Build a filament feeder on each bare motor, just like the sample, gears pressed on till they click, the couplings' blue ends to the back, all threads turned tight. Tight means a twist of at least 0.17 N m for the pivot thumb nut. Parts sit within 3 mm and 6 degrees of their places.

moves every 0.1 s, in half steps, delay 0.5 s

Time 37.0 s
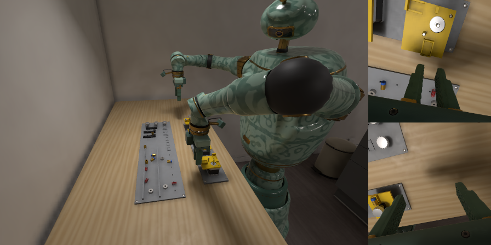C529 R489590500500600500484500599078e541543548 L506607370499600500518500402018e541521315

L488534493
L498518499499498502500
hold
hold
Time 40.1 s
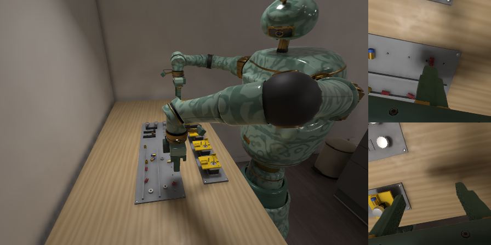C529 R489590500500600500484500599078e541543548 L491607362498600500513500401000e539525315

L495538493
L499524497500498500500
L500508500
hold
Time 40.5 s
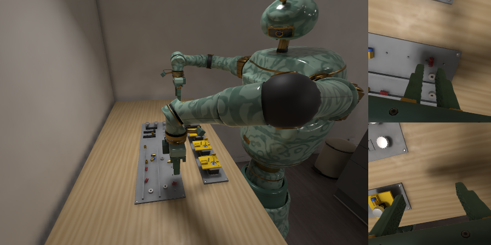C529 R489590500500600500484500599078e541543548 L490610361499600500517500401019e539527316

hold
L503508499
L503516499499498502500
L503522499
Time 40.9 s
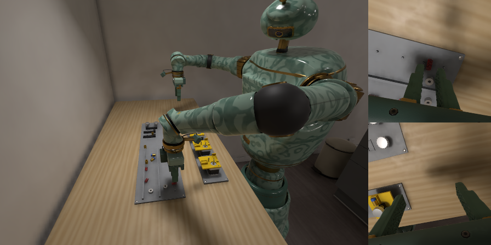C529 R489590500500600500484500599078e541543548 L489615360500600500520500402019e537530316

L502522501
L502520501
L500518500
L500512500
L500508500
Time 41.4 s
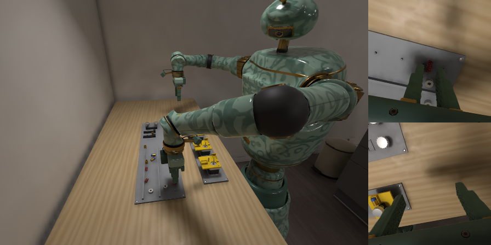C529 R489590500500600500484500599078e541543548 L489618360499600499521499402019e537531316

hold
L501502498500500500481
hold
hold
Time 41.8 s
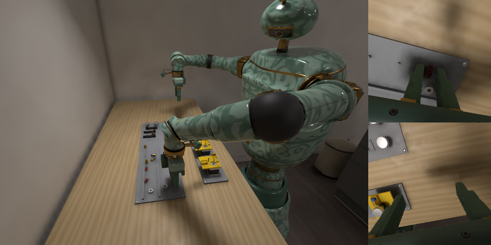C529 R489590500500600500484500599078e541543548 L489622360499600499521499402019e536534317

hold
hold
hold
L500482500
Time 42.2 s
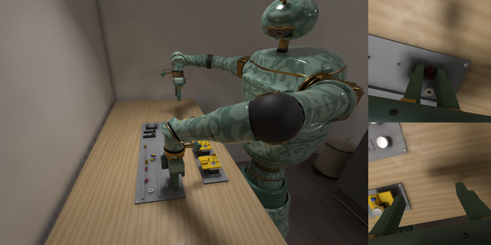C529 R489590500500600500484500599078e541543548 L489622360499600499521500402009e536534317

L503460499
L506432501500502500500
L507416504500508500500
L506440506
L504480502
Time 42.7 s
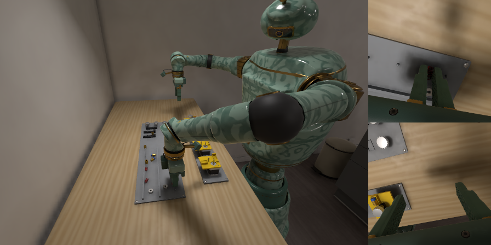C529 R489590500500600500484500599078e541543548 L489621360499600499521500402003e537533317

hold
L500500500500500500519
L498510499500504500500
L495526497500506500500
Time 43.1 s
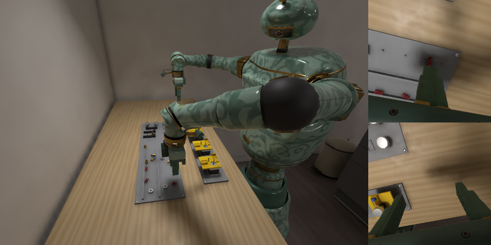C529 R489590500500600500484500599078e541543548 L490608361498600499517500402000e539526315

L493538496500506500500
L495538497500504500500
L499524497
hold
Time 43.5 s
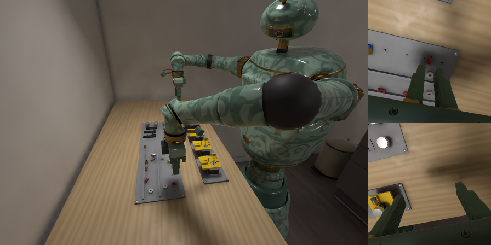C529 R489590500500600500484500599078e541543548 L490608361499600499516500401019e539526315

L502500501
hold
hold
hold
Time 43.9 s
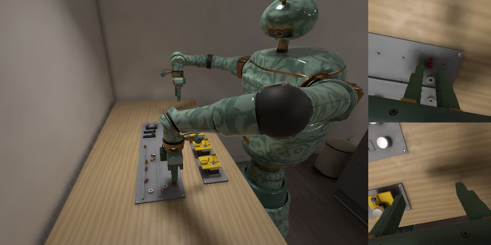C529 R489590500500600500484500599078e541543548 L489615360499600499513499401019e538531316

L501506498500492500500
L503516499501486498500
L502522501501488498500
L502522501
L500520500
L500516500
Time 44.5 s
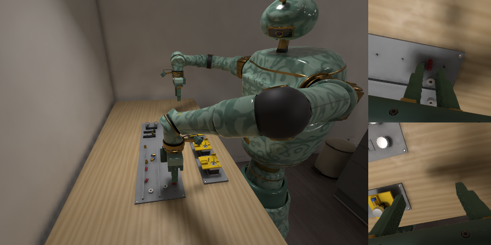C529 R489590500500600500484500599078e541543548 L489616360499600499514499401019e538531316

L500512500
L503508499
hold
hold
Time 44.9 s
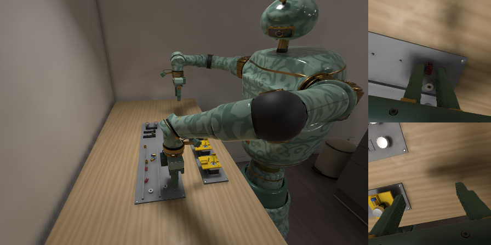C529 R489590500500600500484500599078e541543548 L489620360500600500520500402019e537534316

hold
L503502499500500500481
hold
hold
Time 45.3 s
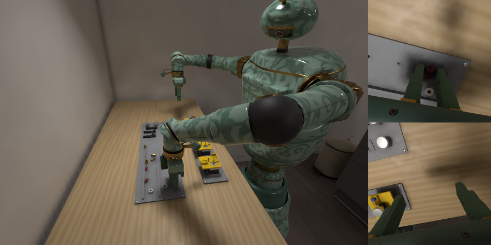C529 R489590500500600500484500599078e541543548 L489622360500600500520500402019e537535317

hold
hold
hold
L500484500
L502462501
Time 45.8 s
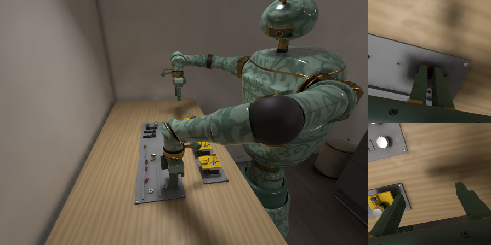C529 R489590500500600500484500599078e541543548 L489622360499600500520500402009e537535316

L504430502500504500500
L511412506500510500500
L527424517500532500500
L548450528500556500500
L569478541499578497500
L581494548499592497500e506498494
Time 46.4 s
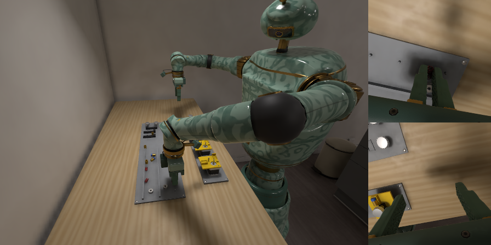C529 R489590500500600500484500599078e541543548 L489617360499600500520500402009e538530315

L587500553500602500500
L587500553500602500500
L588500551501600498500
L586500551501598498500
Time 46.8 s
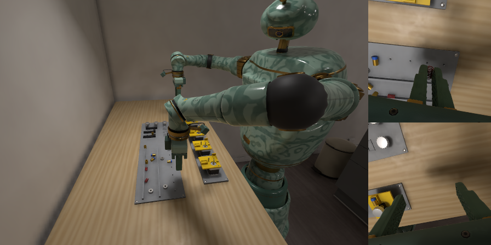C529 R489590500500600500484500599078e541543548 L496604364499600500492500400009e541525313

L574500544501584498500
L556500535500566500500
L533504520500540500500
L516510508501518498500
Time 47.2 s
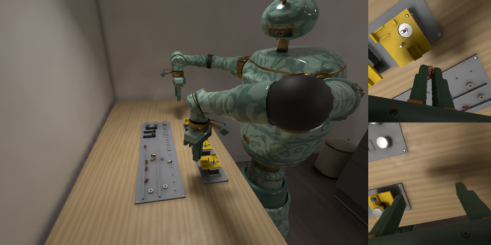C529 R489590500500600500484500599078e541543548 L514604375499600499428498431009e541526313

L505508503
hold
hold
hold
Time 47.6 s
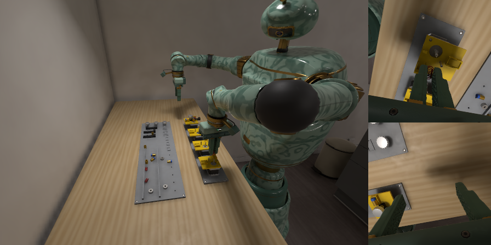C529 R489590500500600500484500599078e541543548 L527604383499600499402499480009e538528316

L500508500
L500516500499500502500
L500520500
L502518501
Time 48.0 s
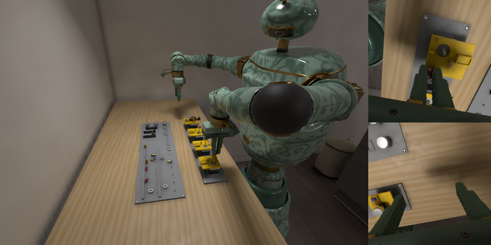C529 R489590500500600500484500599078e541543548 L528605384500600500401500483009e538529316

L502514501
L502508501
L499504502
L499504502
hold
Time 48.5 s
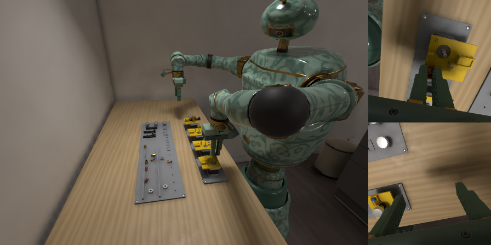C529 R489590500500600500484500599078e541543548 L528609384499600499401499483009e537532317

hold
hold
L503498499500500500510
L503498499500500500507
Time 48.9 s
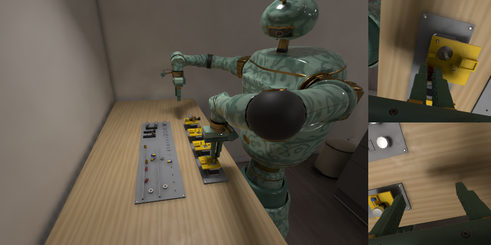C529 R489590500500600500484500599078e541543548 L528610385499600499401499483009e537533317

hold
L500500500
hold
hold
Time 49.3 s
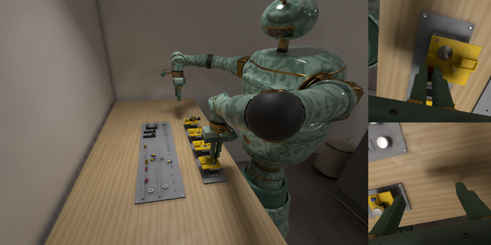C529 R489590500500600500484500599078e541543548 L528611385499600499401499483010e537533317

hold
L500482500
L498468499500498500513
L488468496500492500500
L473480490500484500500
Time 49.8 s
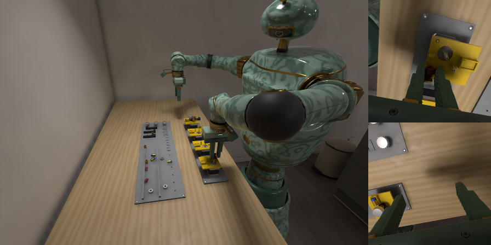C529 R489590500500600500484500599078e541543548 L528611385499600499401499483016e537533317

L444490482500472500500
L419496473500458500500
L402500468500446500500
L394500464499442502500
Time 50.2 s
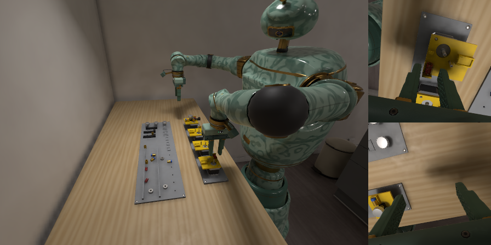C529 R489590500500600500484500599078e541543548 L527606384499600499402499481029e537529316

L390500464499440502500
L388500463499440502500
L388500463499440502500
L388500463499440502500
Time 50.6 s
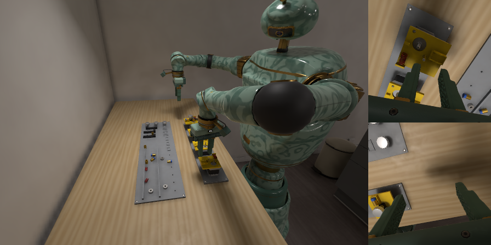C529 R489590500500600500484500599078e541543548 L512605379500600499411499455029e538528316

L392502465501442503500
L395510467501444503500
L413530472499454502500
L434548479499464502500
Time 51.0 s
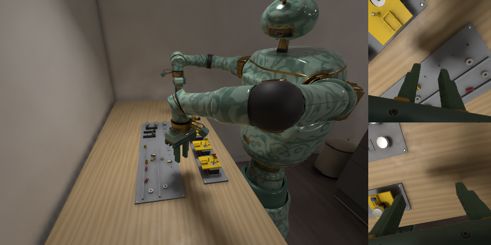C529 R489590500500600500484500599078e541543548 L489605372500600499438499421029e535529320

L464548490499480502500
L484538496
L497520501499498502500
L500506500
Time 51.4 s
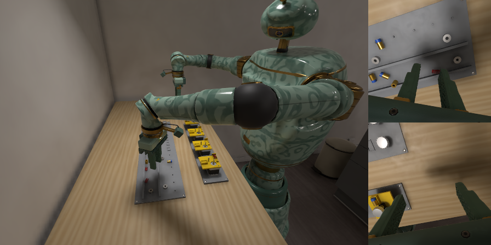C529 R489590500500600500484500599078e541543548 L468607365500600500473500404029e529535330

hold
hold
L501508503499498502500
L500514504
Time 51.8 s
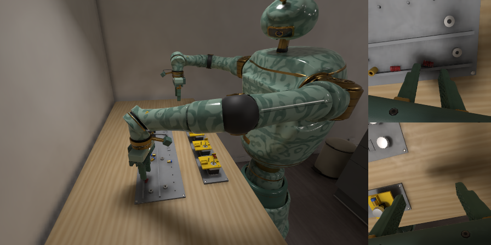C529 R489590500500600500484500599078e541543548 L463615363500600499482499402029e527541335

L501520503
L500520500
L500518500
L502514501
L502510501
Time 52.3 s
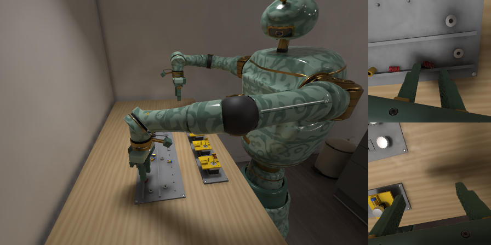C529 R489590500500600500484500599078e541543548 L463617363499600499483499401029e527542336

L502506501
L500502500
hold
hold
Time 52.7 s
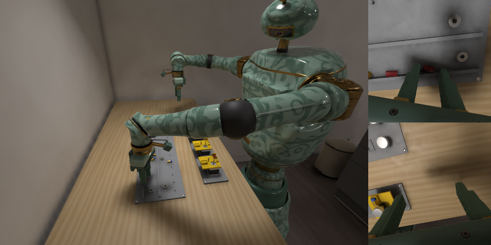C529 R489590500500600500484500599078e541543548 L463621364499600499483499401029e526544336

L502500501500500500480
hold
hold
hold
hold
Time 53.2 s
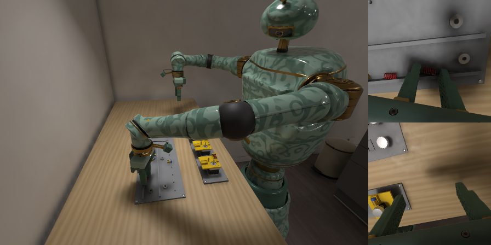C529 R489590500500600500484500599078e541543548 L463622364499600499483499401029e526545337

hold
L500482500
L500468500
L500466500e503472495
L503478499500498500500
L504486500500492500500
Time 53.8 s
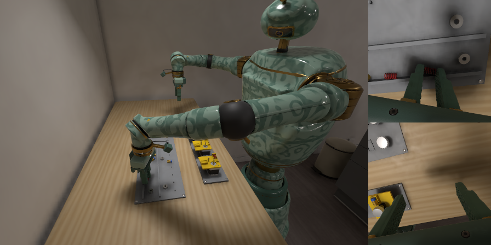C529 R489590500500600500484500599078e541543548 L463622364499600499483499401019e526545337

L508494502500484500500
L513498505500472500500
L518498505501460498500
L518500505503462499500
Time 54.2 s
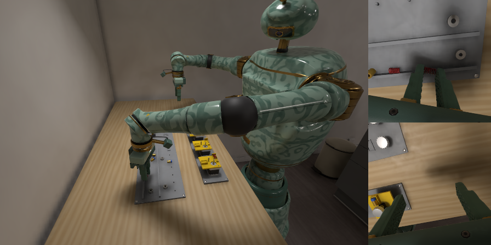C529 R489590500500600500484500599078e541543548 L463616364499600499484499401019e526541336

L513500505502472501500
L508502502500484500500
L504508500
L502516501
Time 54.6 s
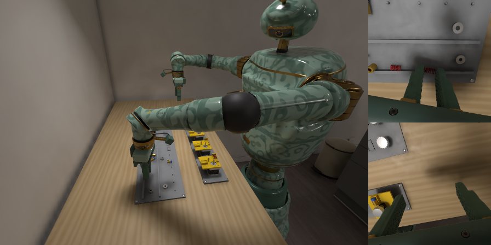C529 R489590500500600500484500599078e541543548 L465616364499600499503499400019e527539334

L502522501
L500522500
L500518500
L502510501
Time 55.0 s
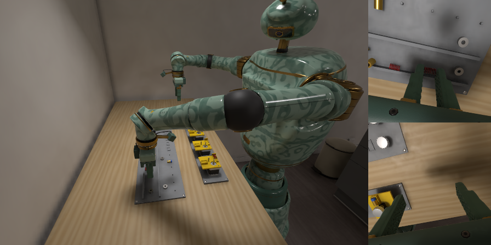C529 R489590500500600500484500599078e541543548 L467616365499600499517500401019e527538333

L502506501
hold
hold
hold
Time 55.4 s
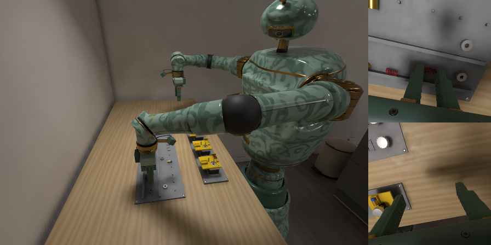C529 R489590500500600500484500599078e541543548 L467621365499600500516500401019e527541334

L500500500500500500510
L500500500500500500508
hold
hold
hold
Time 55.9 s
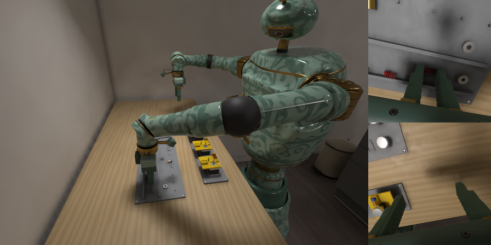C529 R489590500500600500484500599078e541543548 L467622365499600499516500401019e527541334

hold
L500482500
L500464500500504500491
L500458500500522500500
L503468499500544500500
L501482498500568500500e504496493
L501494498500588500500e504506493
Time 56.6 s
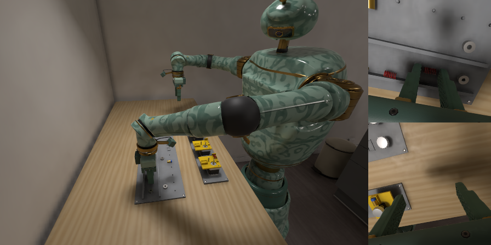C529 R489590500500600500484500599078e541543548 L467622365500600499516500401027e527541334

L503498499500598500500
L503500499500602500500
L503500499500604500500
L501500498500600500500
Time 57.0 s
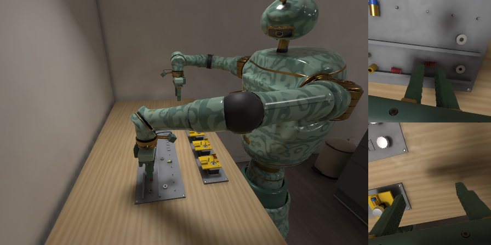C529 R489590500500600500484500599078e541543548 L467615365499600500495499400018e528538332

L501500498502586501500e503510495
L501500498502566501500
L503502499500540500500
L502506501500518500500
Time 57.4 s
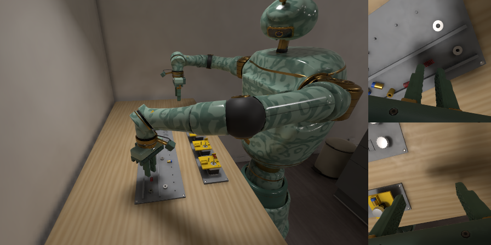C529 R489590500500600500484500599078e541543548 L467614365499600499431499427018e528542331

L500504500499506502500
hold
hold
hold
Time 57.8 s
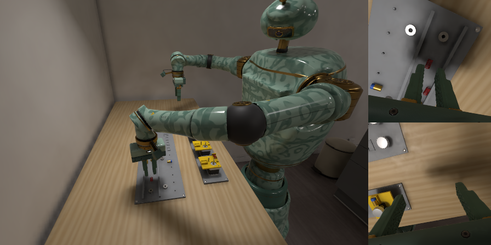C529 R489590500500600500484500599078e541543548 L467614365499600500403500475018e529544330

L502508501500502500500
L502516501500506500500
L502522501
L502524501
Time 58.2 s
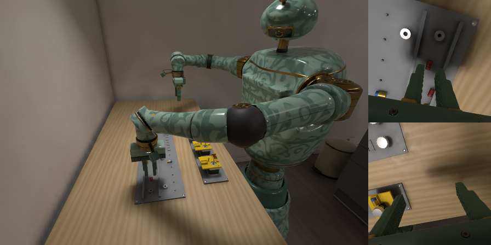C529 R489590500500600500484500599078e541543548 L467615364499600500402499480018e529545330

L502522501
L500518500
L500512500
L500506500
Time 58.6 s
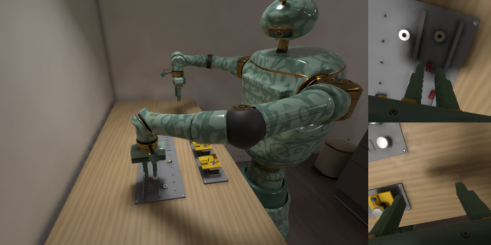C529 R489590500500600500484500599078e541543548 L467618365499600500402499482018e529547330

L503502499
hold
hold
L500500500500500500482
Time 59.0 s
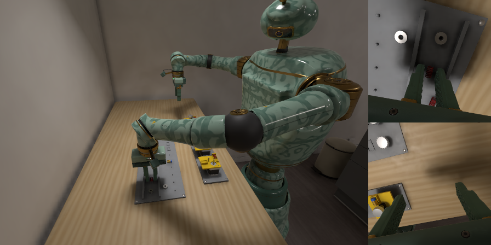C529 R489590500500600500484500599078e541543548 L467622365499600500402499482018e529549331

hold
hold
hold
hold
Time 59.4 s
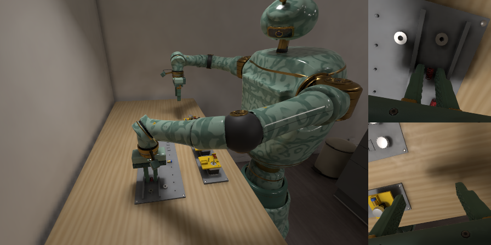C529 R489590500500600500484500599078e541543548 L467623365499600500402499482018e529549331

hold
L502482501
L502460501
L502428501
L509412505
L525424520
L544452537
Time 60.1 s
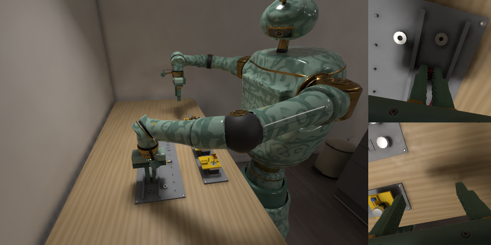C529 R489590500500600500484500599078e541543548 L467622365499600500402499482009e529549331

L565480553e506468489
L581492566
L589498572
L591500576
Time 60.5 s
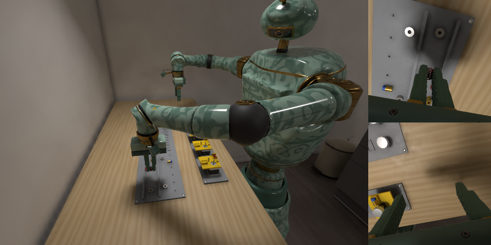C529 R489590500500600500484500599078e541543548 L469606367498600500402498482009e530540327

L590500577501502498500
L592500578
L591500576
L593500577
